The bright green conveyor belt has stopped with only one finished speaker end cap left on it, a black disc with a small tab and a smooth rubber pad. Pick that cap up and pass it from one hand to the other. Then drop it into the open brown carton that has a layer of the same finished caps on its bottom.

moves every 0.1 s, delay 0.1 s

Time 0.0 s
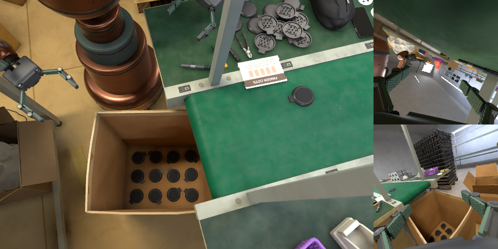C571 R400686328578519440439501421138e306603340 L498689409433517427575516435138e484680525

hold
R500499500 L500499500
Re502499498 Le501504501
Re504498495 Le502508502
R500499500e507498492 L500499500e504513502
Re510498490 Le505516503
Re513498487 Le506520503
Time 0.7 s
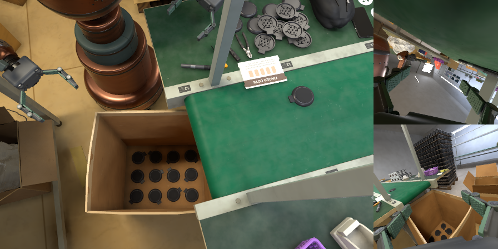C571 R400686328578519440439501421138e307602339 L498689409434517427575516436138e485682526

Re516498486 Le507522503
Re519498484 Le508523503
Re521498483 Le509523502
Re523499483 Le509522502
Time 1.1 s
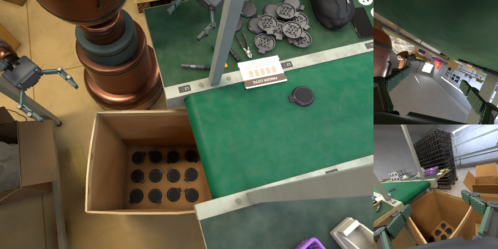C571 R400686328578519441439501421138e312601335 L498689409434517427575516436138e487689527

R500500501e523500484 L500500500e508521501
Re521501486 Le507518501
R500501500e517502489 L500501501
R500501500e510503494
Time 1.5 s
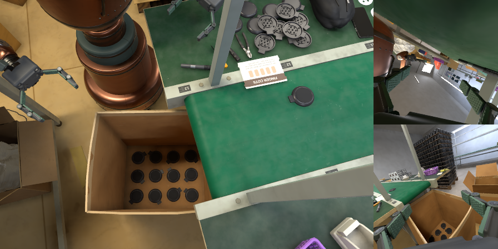C571 R400686328578519441439501420138e320600329 L498689409434517427575516436138e490695527

hold
L500500500
hold
hold
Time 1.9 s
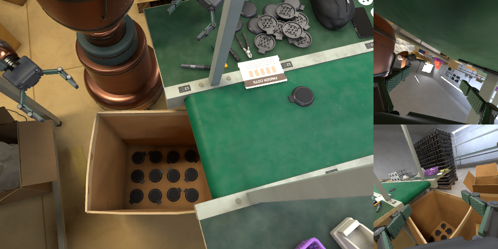C571 R400686328578519441439501421138e323601327 L498689409434517427575516436138e491698528

R502501500500499501500 L501500498499499497466
R504502501500497501500e511498491 L503500497499497494500
R509503501501494503500e523493484 L508500493498493487500
R514505501502490504500e533488479 L512500490498490480500
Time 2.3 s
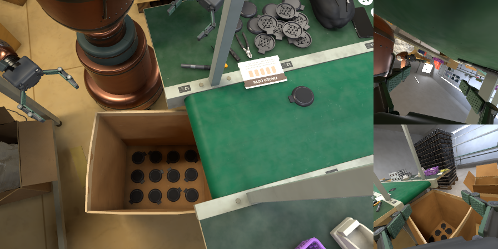C571 R400686328579519441440501420138e324601327 L498689408435518426576514436134e490698528

R519506502502487506500e540483477 L517500486497488472500
R522507502502485507500e546480477 L521499484498487467500
R524507503502484509500e548477480 L525498482499487464500
R526507502501483509500e547475484 L529497481501488462500
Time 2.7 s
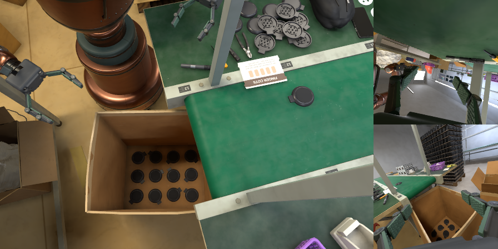C571 R406688328584525452451499413138e335596320 L503689404451532419583490446104e490697529

R527506502500482510500e545473488 L532497481504489462500
R527505501499482510500 L535497480507491462500
R528504501499481510500 L538497479510493462500
R529503501498481511500 L542498479512496462500
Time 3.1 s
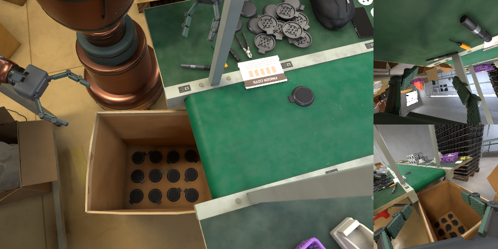C571 R414690329589534470469495405138e350588315 L513689398479551416578457455104e494696526

R531502501497480511500 L547499478515498463500
R532501501496480511500 L551500478517501464500
R534500500494480511500 L556500477520504465500
R534499499493480511500e541470511 L560501476521507467500
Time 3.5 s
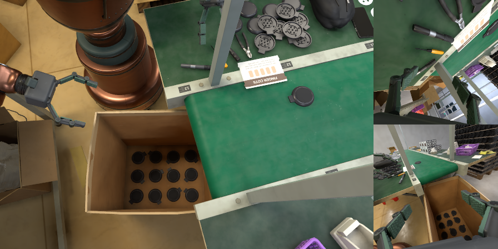C571 R424691329589544489492490401138e366578315 L528688391506567426556436447104e507689515

R535497499492480511500e532470514 L564501475522510469500
R534496499491481510500e523472515 L566503474522512471500
R533494499489482509500e517474515 L567503474522515473500
R532493498488483508500e513478514 L568505473521517475500
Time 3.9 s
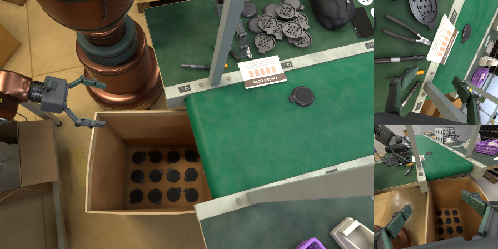C571 R436691329584554504516482403138e378568319 L548689383526577442526437427104e522675502

R531492497488484507500e509480513 L568506472519520476500
R530491497488485507500e506481513 L567508471518522477500
R528490498487486506500e503483512 L566509470517523477500
R527489498487488505500e500485511 L565510468515524476500
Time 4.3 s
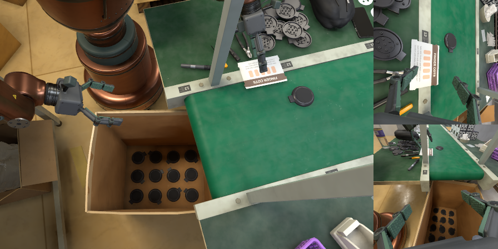C571 R446688329578562512536472411138e381562323 L570691374537581454493453412104e531660489

R526489498487489504500e496489509 L563512467514525475500
R525489498487490503500e493492507 L560514465512526475500
R522490499487492503500e489495504 L555515466511526475500
R519491500488493502500e486499501 L548515468509524476500
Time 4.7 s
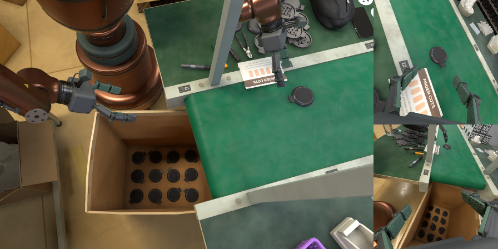C571 R455685328573568512549462422138e381558326 L592695363546578457459476412104e533650476

R514492500490495502500e485501500 L536512474506520479500
R510494500493497501500 L525509480504515484500
R506496500 L514506488
R503498501498500500500 L506504494500504495500
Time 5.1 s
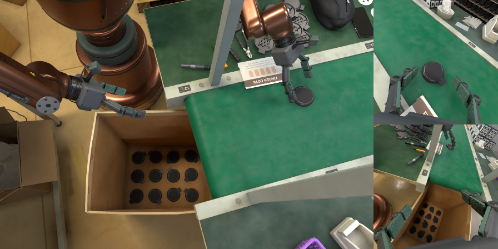C571 R460682328570570509555454430138e376557326 L605699354553570452435497424104e530646465

R501499501499500500500 L501502498
hold
hold
hold
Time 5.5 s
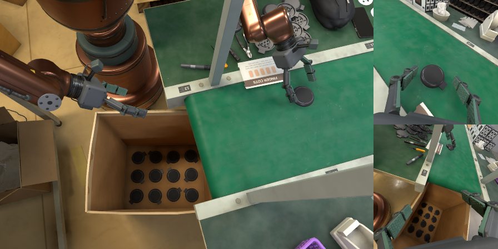C571 R461682328570571508555453431138e375558326 L607700352554568451433500426104e529647463

L500502500
L502504499
L504508498500501501500
L506511497
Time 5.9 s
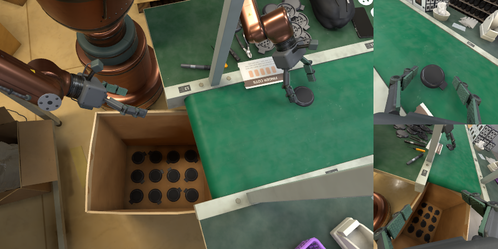C571 R461682328570571508555453431138e375558326 L607701352554568451433500426104e528647463

L507514497500501500500
L507516496500502500500
L507514497
L505510498
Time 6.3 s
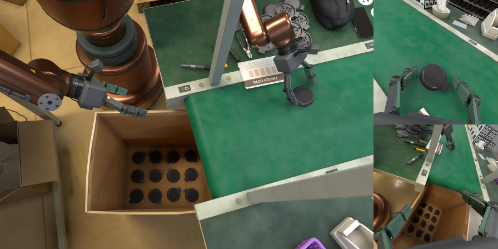C571 R461682328570571508555453431138e375558326 L610705351553568450431500427104e526648459

L503506499
hold
hold
L500501500500500500460
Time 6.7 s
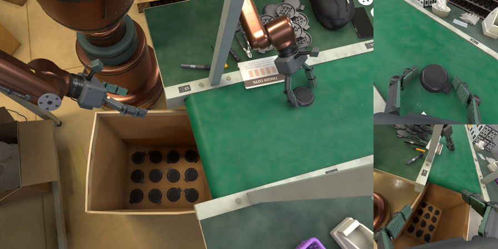C571 R461682328570571508555453431138e375558326 L611707351553568449431500428104e524648455

L500500500500500500460
L500500500500500500460
L500501500500500500490
L500502500500500500460
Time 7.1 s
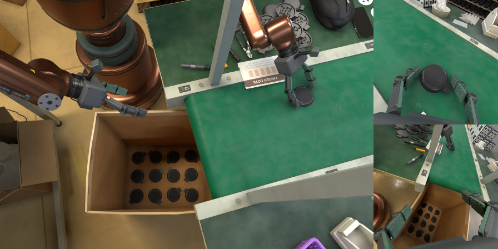C571 R461682328570571508555453431138e375558326 L611707350553568450431500428092e524648455

L501502501500500500490
L501502501500500501490
L501503501500500501490
L500503500500500501460
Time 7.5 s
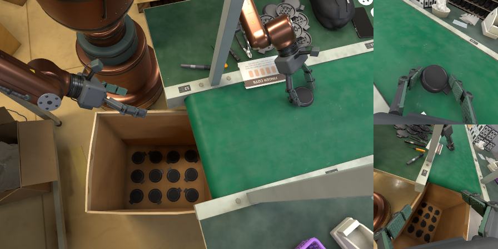C571 R461682328570571508555453431138e375558326 L611706351553568449431500428083e524647455

L500504500500500500490
L500504500500500500490
L500504500500500500490
hold
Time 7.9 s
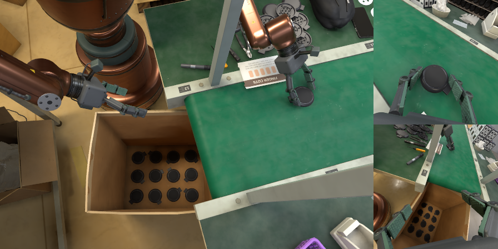C571 R461682328570571508555453431138e375558326 L611706351553568449431500428082e524647455

hold
R501500503499499500460 L500498500
R503500507497497500460e491505497 L500491500500500501500
R505500514494494501460e486509494 L499476501500501501500
R507500522491491501460 L496459503499502502500
R508499528489488502460 L490447508498504505500
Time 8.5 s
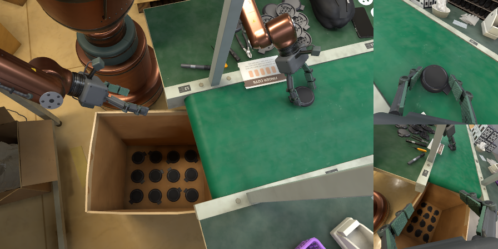C571 R462682330570571508558450436122e371560324 L611703350552568449431500428082e527645458

R508499532488487501460 L484443514497506509500e529473541
R508498533489486501460 L475445522497508513500
R507497532489486500460 L466450529497510515500
R505495530491486499460 L457458535497512515500
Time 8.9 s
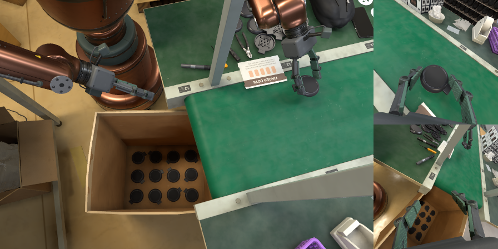C571 R465682341568573508567444452086e365568320 L605685355543571444427491432082e536637474

R504495528492486499467 L452466540497513515500
R504494525494487498500 L448473542497513514500e514491563
R503493524495488498500 L444479542497513514500e509493561
R503492522496489497500 L442485541497513513500e505495558
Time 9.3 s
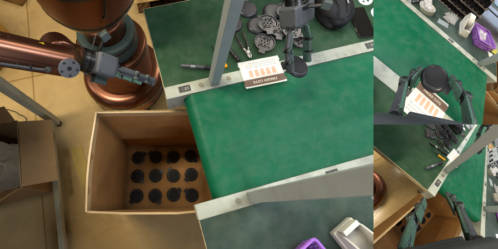C571 R466681349567573511572439466054e365569319 L592675366526574438422478441082e540635489

R503492521497489496500 L439489540497512512500
R503492519499489496500 L438492538498512511500
R503491518500490496500 L436495536498513511500
R503490516501490496500 L434498533498513511500
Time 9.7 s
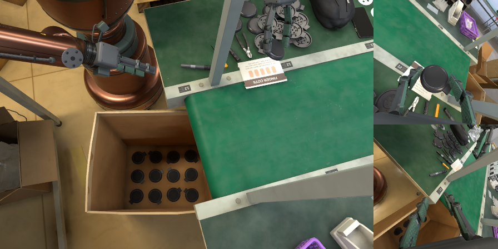C571 R467678356568571517573436478048e367568320 L573670378509573433419466453082e541634508

R503490516501491496500 L433501530497513511500
R503490515502491496500 L431501526497513510500
R504489514503491495500 L430502522497513510500e493505529
R505489513504491495500 L429503517497513510500
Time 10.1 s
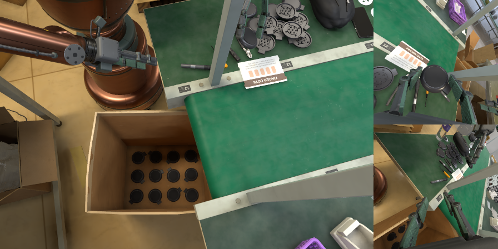C571 R468675361569567526572432486048e372562323 L549670389489571430417455467082e538637523

R505489513505492496500e512491506 L428504513497513510500
R505489513506492496500e512492505 L427504508497513510500
R505489513506492496500 L427504503497513510500
R506488511507492496500 L427504498497513511500
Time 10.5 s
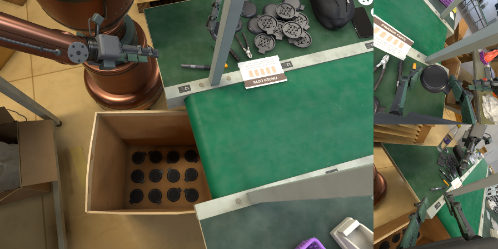C571 R470671365569563535570430488048e376559325 L529671393474567430418446479082e536639527

R507488511507492497500 L428504494497513511500
R507489510508493497500 L432503490497512510500
R506490510508493498500e510501499 L438502489497511509500
R505491507506495498500e504504497 L450501489497509507500
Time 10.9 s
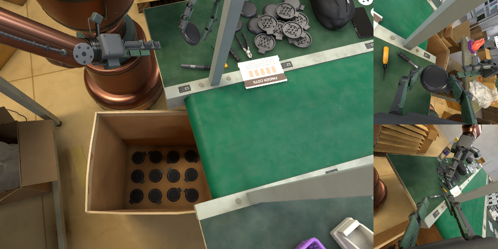C571 R472668369568557546568428489048e381557327 L505672391457561433423437492082e535645524

R503494505505496499500e501504497 L463500491498507505500
R502496503e500503498 L478500494
R501498502
hold
